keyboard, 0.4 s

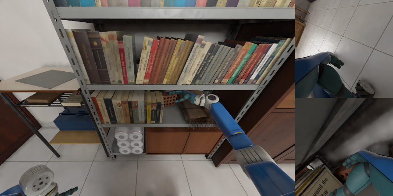R 173 371 549, -97 14 -18, -18 0 98, 80, tips 15 -1 125, 21 94 125, 4 94 125. L -346 636 83, 30 91 29, 14 -34 93, 96, tips 15 12 123, 21 -106 124, 4 -106 125. Base. Head 0 34. Camera 998, 0 57 82, 100 0 0

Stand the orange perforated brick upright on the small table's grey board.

R> x1 B 70 -2 -0.1
